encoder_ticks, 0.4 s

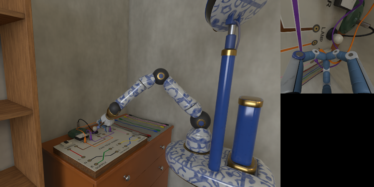R joints -20 39 12 95 -79 40 110, 663 182 997, 67 -24 -70, 66 -24 71, 3, tips 0 -10 130, 6 1 133, -11 4 132. Torso joints 573. Base. Camera -158 940 1439, 55 -81 -18, -82 -57 4
1817,2497,2188,3133,1150,2505,3297,3,0,-10,130,6,1,133,-11,4,132,573,0,0,2048

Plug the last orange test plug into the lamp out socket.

1874,2484,2231,3134,1228,2443,3237,0,0,-9,129,-3,-1,126,-3,2,127,573,0,0,2048
